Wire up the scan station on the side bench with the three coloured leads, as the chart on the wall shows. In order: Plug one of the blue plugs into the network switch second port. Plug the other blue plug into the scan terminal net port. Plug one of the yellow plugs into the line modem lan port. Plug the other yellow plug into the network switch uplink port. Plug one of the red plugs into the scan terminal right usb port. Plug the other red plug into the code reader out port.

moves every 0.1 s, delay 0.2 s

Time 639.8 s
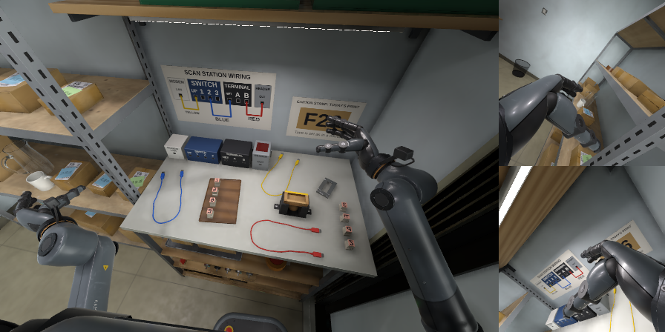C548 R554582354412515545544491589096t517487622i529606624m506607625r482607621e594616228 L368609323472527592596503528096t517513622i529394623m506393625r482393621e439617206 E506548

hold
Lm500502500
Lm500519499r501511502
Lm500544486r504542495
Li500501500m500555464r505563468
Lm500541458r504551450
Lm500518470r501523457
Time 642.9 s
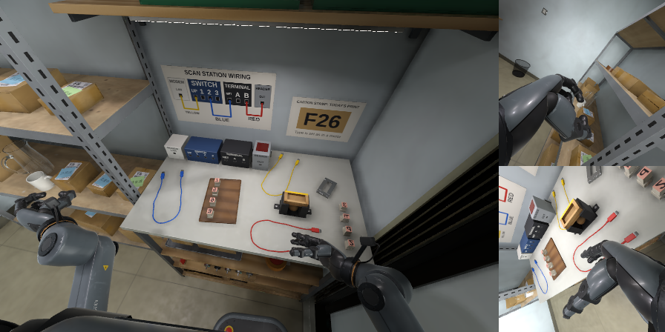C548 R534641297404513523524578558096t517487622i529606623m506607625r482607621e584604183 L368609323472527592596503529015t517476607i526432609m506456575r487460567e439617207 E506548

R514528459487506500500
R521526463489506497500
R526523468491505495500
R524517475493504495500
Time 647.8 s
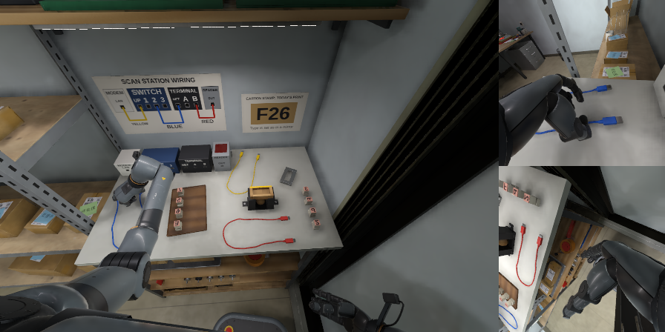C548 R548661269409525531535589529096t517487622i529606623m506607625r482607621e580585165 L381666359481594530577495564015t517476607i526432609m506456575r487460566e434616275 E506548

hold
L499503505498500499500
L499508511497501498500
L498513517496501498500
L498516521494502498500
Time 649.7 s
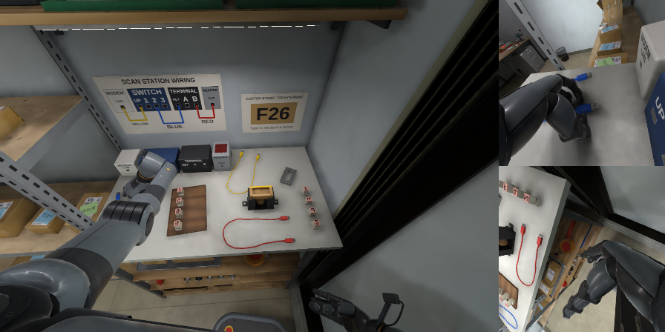C548 R547661269408525531535589529096t517487622i529606623m506607625r482607621e580585166 L379677370486597521579498562014t517475607i526432609m506456575r487460566e434599297 E506548

hold
Lt500497500i499505500
Lt500498500i499505500
Lt500498500i500505500
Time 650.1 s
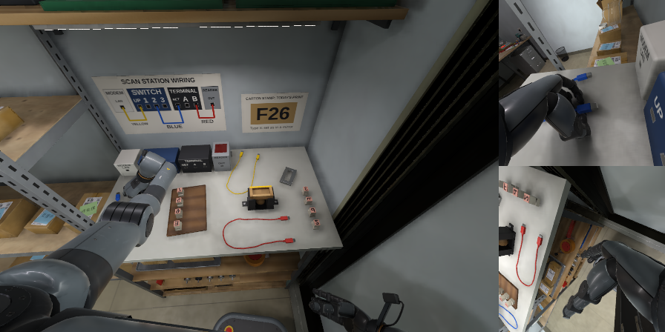C548 R547661269408525531535589529096t517487622i529606623m506607625r482607621e580585165 L379677370486597521579498562010t517472607i525436609m506456575r487460566e434599297 E506548

Lt500498500i500505500
Lt500497501i500505500
Lt500502501i500501500
Lt501497498i500504497m500500499r500500499
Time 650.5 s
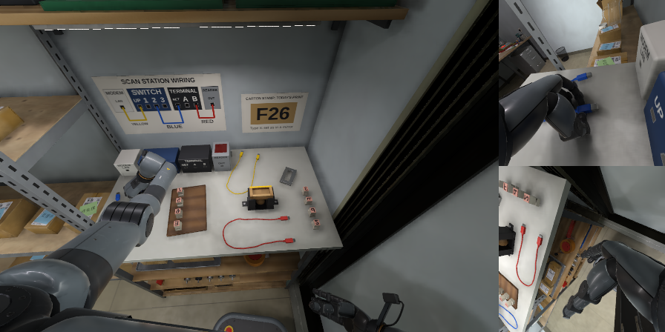C548 R547661269408525531535589529096t517487622i529606623m506607625r482607621e580585165 L379677370486597521579498562004t518470607i525442609m506456575r487460566e434599297 E506548

Lt501491496i499508494m500500497r500500497
Lt501487495i499511493
Lm500500497r500500497
L500501499t501487495i499512493m500500497r500500497
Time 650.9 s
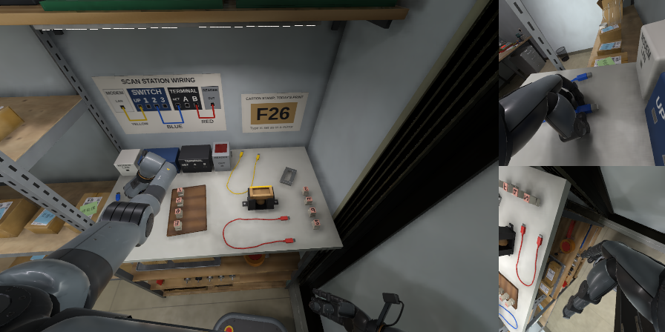C548 R548661269408525531535589529096t517487622i529606623m506607625r482607621e580585165 L379677370486597521578498562003t518469606i525444608m506456574r487460565e434599297 E506548

Li499513493m500500497r500500497
Lm500500497r500500497
hold
L500500499m500500497r500499497
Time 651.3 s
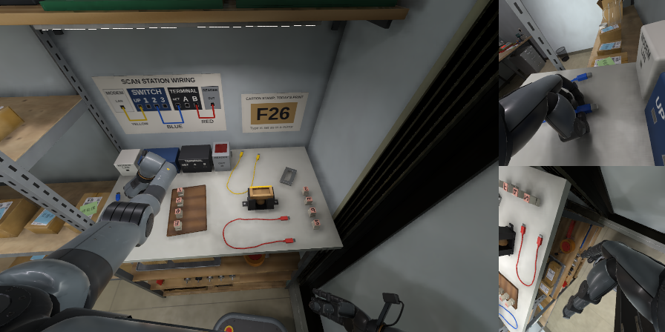C548 R548661269408525531535589529096t517487622i529606623m506607625r482607621e580585165 L379677370486597521578498562002t517469607i525444609m506456569r487460561e434599297 E506548

L500494499
L500485500t502488495i499511493m500500497r500499498
L500475500t502493497i500508495m500500497r500499499
L500469500501501501500t501494498i499507496m500499498r500499499
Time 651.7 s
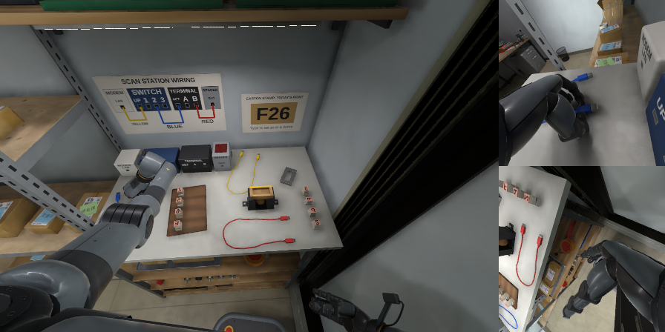C548 R548661269408525531535589529096t517487622i529606623m506607625r482607621e580585165 L379675369486597520578498562002t517469607i525444609m506456566r487459558e434602294 E506548

L503469501504504502500r500499499
L506473502507507502500t501492497i499508495
L507479502510509503500t502490496i499509494
L508484502511511504500t502489496i499510494
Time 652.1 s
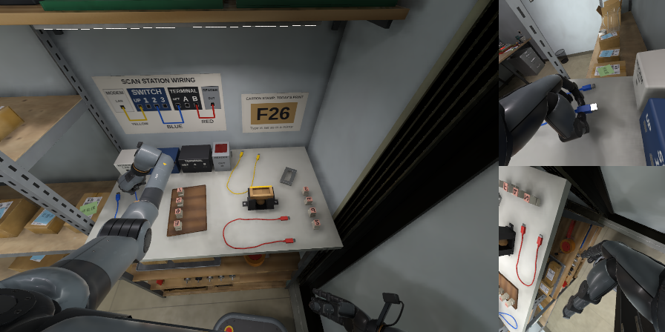C548 R548661269408525531535589529096t517487622i529606623m506607625r482607621e580585165 L380664370486596524580497560003t517469607i525444609m506455564r486458557e433606288 E506548

L509487503512512504500t502488495i499512493e496517470
L510488504512512503500t502492497i499508495m500500499
L516494504511512502500t502491496i499509494
L522501504508511502500t502494498i500506496
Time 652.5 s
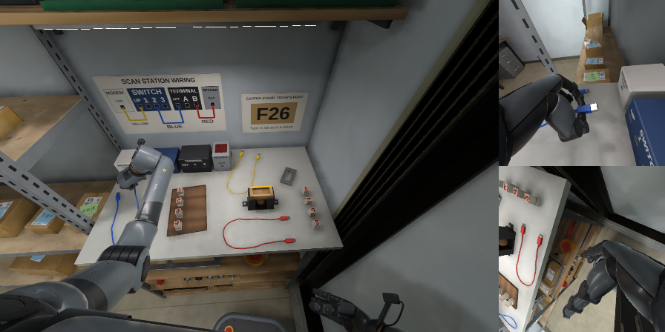C548 R548661269408525531535589529096t517487622i529606623m506607625r482607621e580585165 L383656372486590541589493545003t517469607i525444609m506455564r486457556e433615276 E506548

L528515504499506501500
L530525504492502500500
L522524505490500499500t501494498
L512518506490500499500
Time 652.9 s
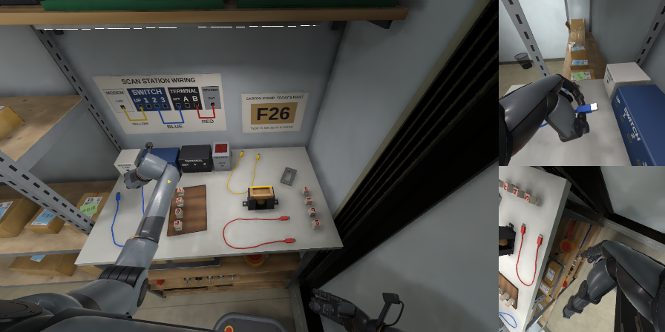C548 R548661269408525531535589529096t517487622i529606623m506607625r482607621e580585166 L394658374491587549595493531003t517469607i525444609m506455563r486457556e436618271 E506548

L504512506492500499500i499507496
L500508505494500499500i499506497
hold
L500500501499500500500
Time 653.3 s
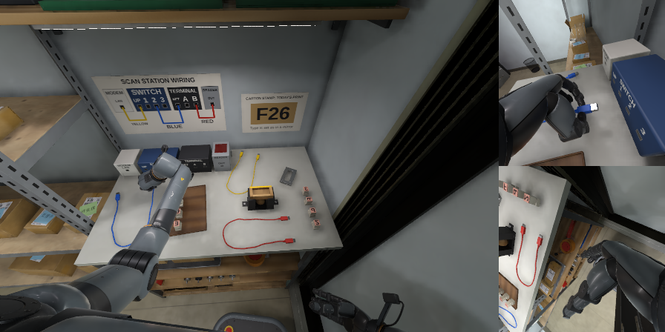C548 R548661269408525531535589529096t517487622i529606623m506607625r482607621e580585165 L399666376492592538595496532003t517469607i525444609m506455563r486457556e438616276 E506548

hold
hold
hold
L500501499501500500500
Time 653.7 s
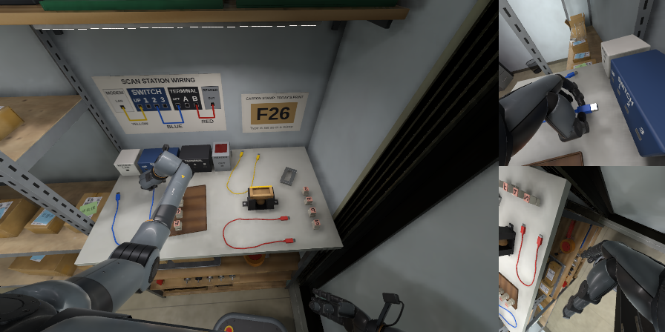C548 R548661269408525531535589529096t517487622i529606623m506607625r482607621e580585165 L399666376492593535595496532003t517469607i525444609m506455563r486457556e438614279 E506548

L500501499503499500500
L500501500506499500500
L500501500507498500500
L499502499507498500500e496504492
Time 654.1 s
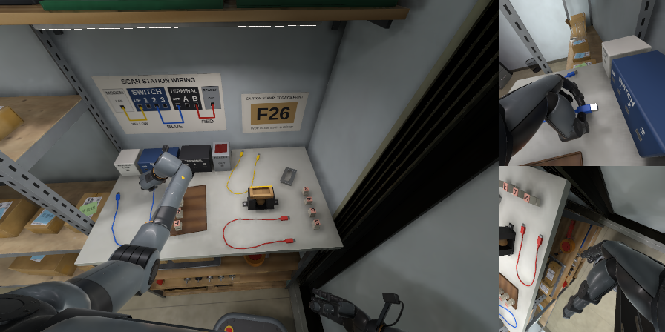C548 R548661269408525531535589529096t517487622i529606623m506607625r482607621e580585165 L399667377492591540594495533003t517469607i525444609m506455563r486457556e438615277 E506548

L500502500507499500500
L500502499505499500500
L500501500504499500500
hold
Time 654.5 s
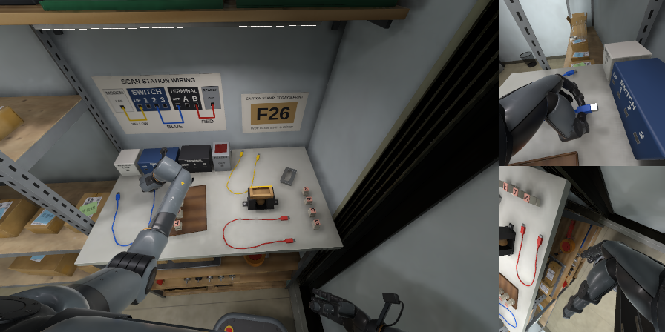C548 R548661269408525531535589529096t517487622i529606623m506607625r482607621e580585165 L399667377491587548594491534003t517469607i525444609m506455563r486457556e437617273 E506548

L500501500501500500500
hold
hold
hold
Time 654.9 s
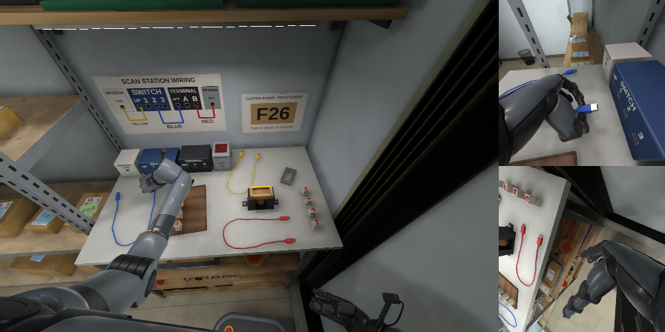C548 R548661269408525531535589529096t517487622i529606623m506607625r482607621e580585165 L399668377490586550593491534003t517469607i525444609m506455563r486457556e437617273 E506548

L500499500500499500500
hold
L500500500
hold
L500500500501500500500
hold
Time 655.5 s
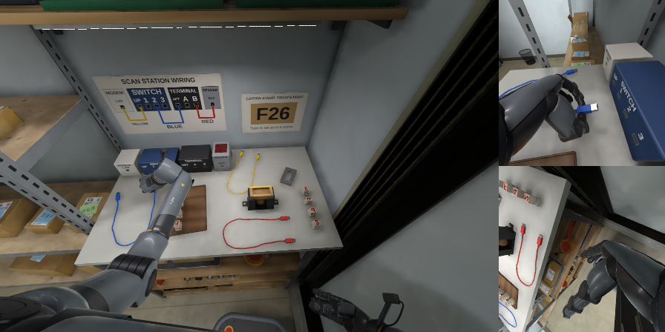C548 R548661269408525531535589529096t517487622i529606623m506607625r482607621e580585165 L399668377490586550593491535003t517469607i525444609m506455563r486457556e437617273 E506548

hold
L501500502498500500500
L502501505495500500500
L504502508493501500500
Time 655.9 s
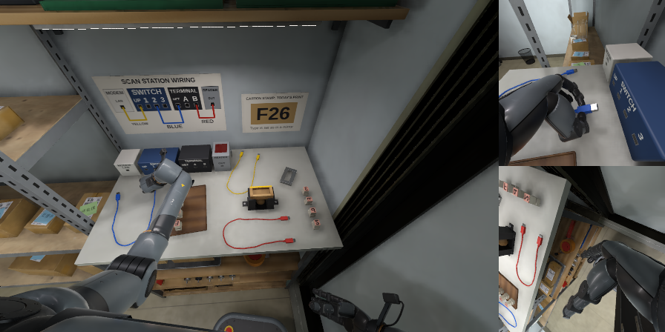C548 R548661269408525531535589529096t517487622i529606623m506607625r482607621e580585165 L399668377490586550593491535003t517469607i525444609m506455563r486457556e437617273 E506548

L504502509493501500500
L503502508494500499500
L503501506494500499500
hold
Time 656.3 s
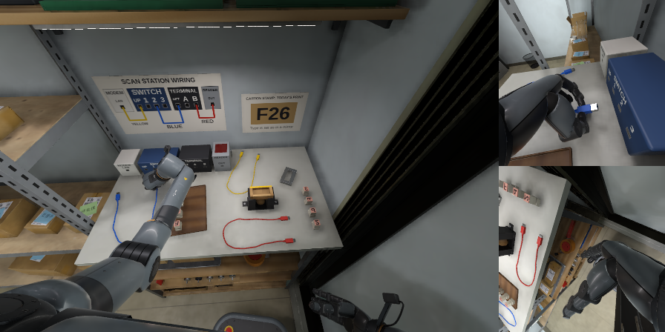C548 R548661269409525531535589529096t517487622i529606623m506607625r482607621e580585165 L400669380490590542593494535003t517469607i525444609m506455563r486457556e438614279 E506548

hold
hold
hold
hold
L500500504497500500500
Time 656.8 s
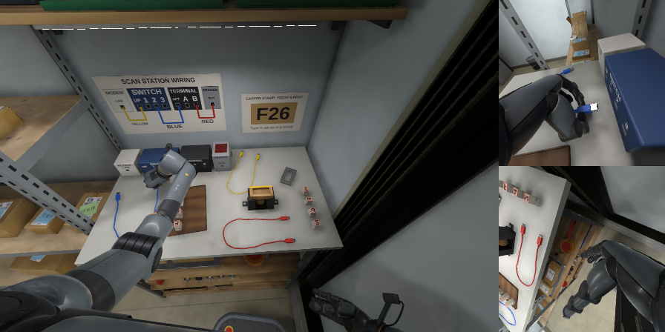C548 R548661269408525531535589529096t517487622i529606623m506607625r482607621e580585165 L401669381491592538593495535003t517469607i525444609m506455563r486457556e439612283 E506548

L500499508495500500500
L500498512493500500500t502493498i499507496
L500499512492500499500t502494498
L500498512493501499500
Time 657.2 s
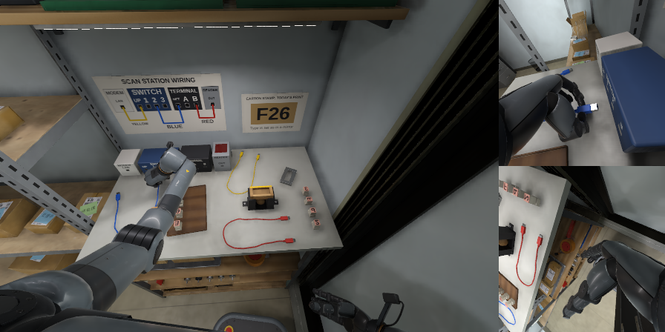C548 R548661269409525531535589529096t517487622i529606623m506607625r482607621e580585165 L401669383491594533593496536003t517469607i525444609m506455563r486457556e440609287 E506548

L499498510494501500500
L500498509496500500500t502493497i500508495
L502499508t502494498i500507496
L507502508499501499500e507479515
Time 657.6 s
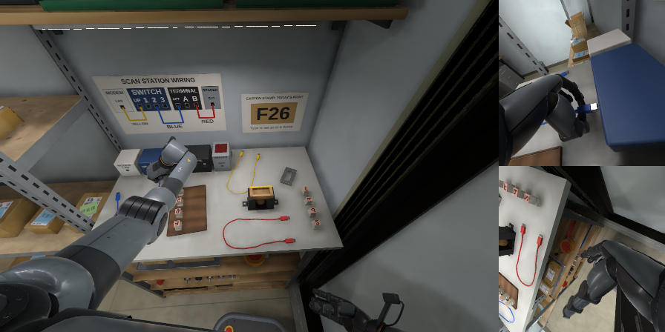C548 R548661269409525531535589529096t517487622i529606623m506607625r482607621e580585165 L400669387492597523593499535003t517469607i525444609m506455563r486457556e442598299 E506548

L503501506t501494498e506482513
L496497505501500500500t501493497i500508495e504488508
Lt501492497i499509495e502495503
L500500502500500500500t502490496i499510494
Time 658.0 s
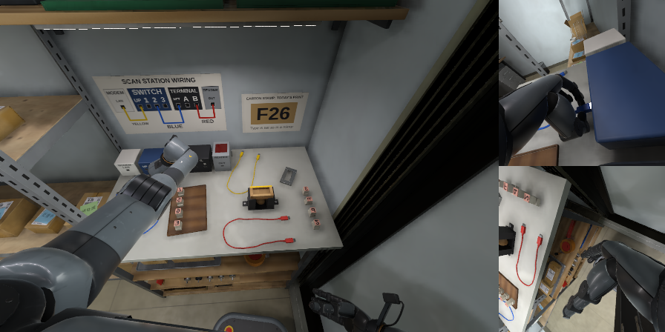C548 R548661269408525531535589529096t517487622i529606623m506607625r482607621e580585166 L401668390492597522594499535002t518468607i525444609m506455563r486457556e445589306 E506548

Lt503489496i499512493
Lt503488495i499513492
Lt503487494
L501499502t504485493i499515490
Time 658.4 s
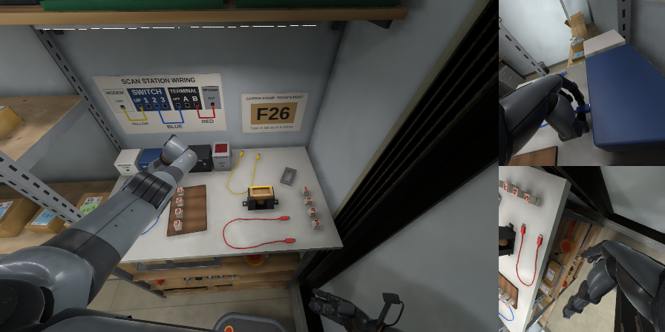C548 R548661269408525531535589529096t517487622i529606623m506607625r482607621e580585165 L400668390492597523593499536002t517468607i525444609m506455563r486457556e446587307 E506548

L501495507501500500500t504483492i499517489e498499500
L501495508t504482491i499518488e492502498
L503500505500501500500e488503497
L506502506t506482491e490498500
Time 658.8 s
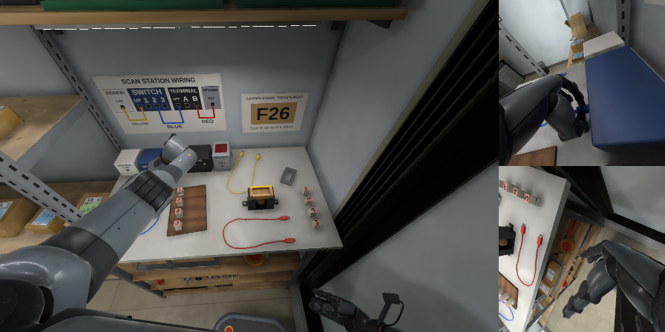C548 R548661269408525531535589529096t517487622i529606623m506607625r482607621e580585166 L400667391492597523593499536002t516468607i525444609m506455563r486457556e445587307 E506548

L504502505e491495502
L502502503499500499500e492495502
L502502502e496497501
Le499499500
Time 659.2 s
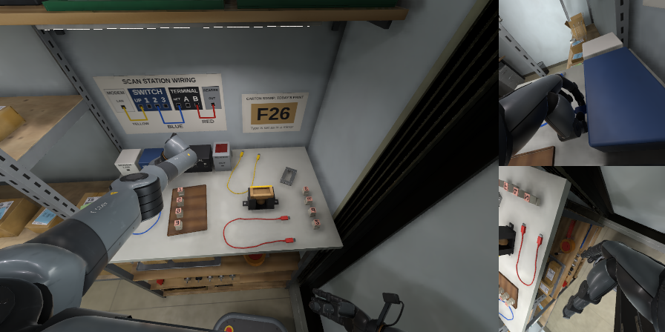C548 R548661269408525531535589529096t517487622i529606623m506607625r482607621e580585166 L400668393491597524593500536001t515467607i525444610m506455563r486457556e441587307 E506548

L502502501
L502502501499501500500
hold
hold
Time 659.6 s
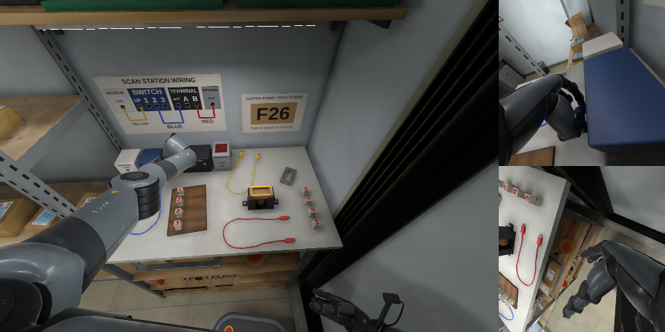C548 R548661269408525531535589529096t517487622i529606623m506607625r482607621e580585166 L400668392491597523593499537001t515467607i525444610m506455563r486457556e440587308 E506548

L502503501t507482491i498519486e491499499
L501501500t507484492i499517488e480498498
L500500500t503493497i499508495e483499497
Lt499500500i500500501e493500498
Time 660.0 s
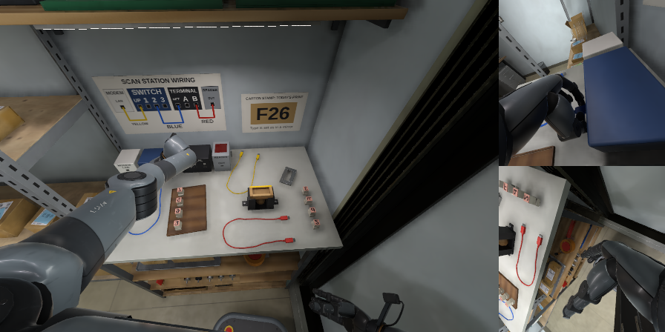C548 R547660269408525531535589529096t517487622i529606623m506607625r482607621e580585166 L400668392491597523593500536001t515467607i525444610m506455563r486457556e439586307 E506548

Lt500501500i500499500
Lt500502500i500498500
L502501500t501502500i500498500
Lt501504500i501496500
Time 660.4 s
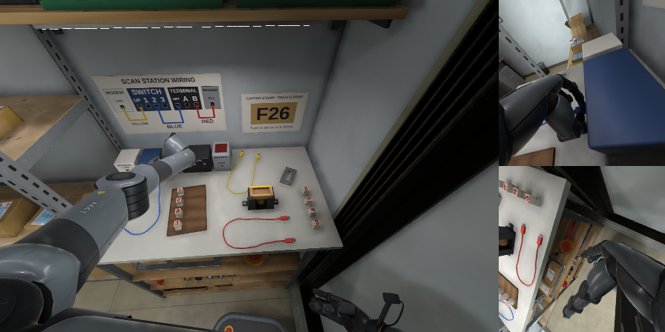C548 R548660269408525531535589529096t517487622i529606623m506607625r482607621e580585165 L399667392491597523593500536003t514469607i525442610m506455563r486457556e434586306 E506548

hold
Lt500501500i500496499m500500502r500501502
Lt501498500m500500506r500501505
Lt502498500i500499499r500502506
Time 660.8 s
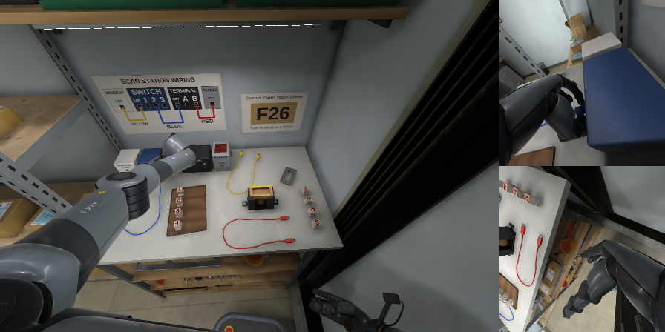C548 R548660269408525531535589529096t517487622i529606623m506607625r482607621e580585165 L400667392492597522593500536009t515472607i525438610m506455563r486458557e435586306 E506548

L501502499502500500500m500500506r500502506
L501502498504501500500m500500505r500501505
L499501496508501500500m500501505r500500504
L500500494511501500500m500501504
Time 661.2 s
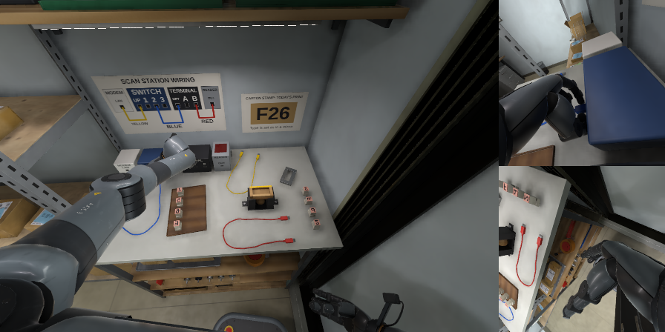C548 R547660269408525531535589529096t517487622i529606623m506607625r482607621e580585165 L400668391491597524593499536008t517470607i525437609m506455570r487460563e432586305 E506548

L501501492513501500500
L501502492514501500500
L502503492514501500500e477507479
L502503492513501500500e482509480
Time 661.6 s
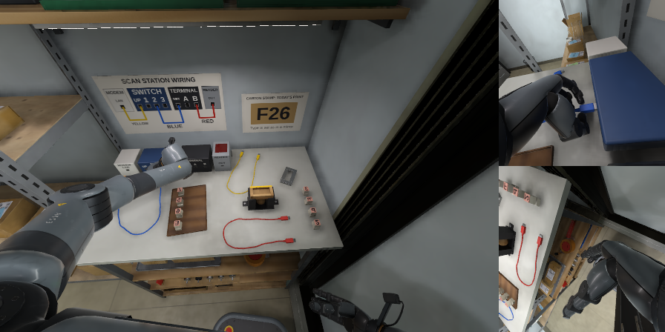C548 R548660269408525531535589529096t517487622i529606623m506607625r482607621e580585165 L400668389491591540594494534007t517470607i525437609m506456575r487460566e416587299 E506548

L501503494511501500500e488510482
L500502496508501500500e494512485
L500501497505501500500e497509490
hold
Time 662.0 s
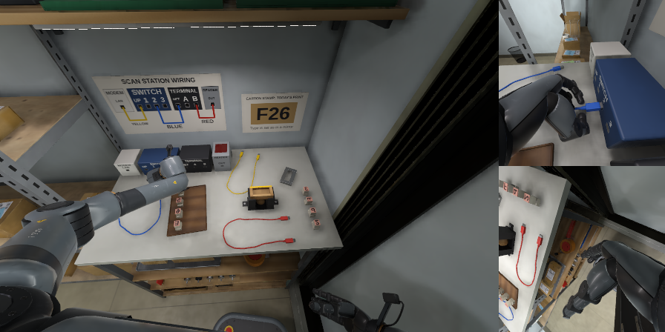C548 R548661269408525531535589529096t517487622i529606623m506607625r482607621e580585165 L401669387492582556594489531007t517470607i525437609m506456575r487460566e408590290 E506548

hold
Li500501500
Lt501496500i500505500
hold
Li499505500
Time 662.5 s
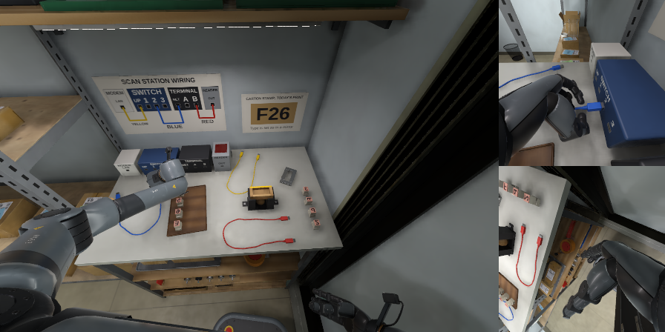C548 R548661269408525531535589529096t517487622i529606623m506607625r482607621e580585165 L401670386492581558595488530006t517470607i525437609m506456575r487460566e407593287 E506548

Lt500498501
Lt500498501
Lt500497500
Lt500499499i500503499m500500499
